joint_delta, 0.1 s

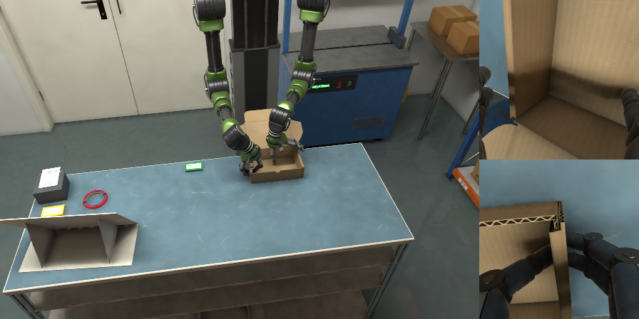R joints -5 1 92 39 -89 97, 473 -119 835, 0 0 -100, -2 -100 0, 3, tips 0 -8 141, 12 12 145, -12 12 145. L joints -32 0 98 9 -91 123, 414 63 855, 2 48 -88, 2 -88 -48, 126, tips 0 74 146, 12 -74 146, -12 -74 146. Torso joints 706. Base. Camera 1649 -311 2055, -72 9 -69, 15 99 -3

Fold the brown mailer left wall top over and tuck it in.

R499501497503503499497t500518490i500478488m500478489 L492504481482501506500t500507497i500500500m500500500 B500500500
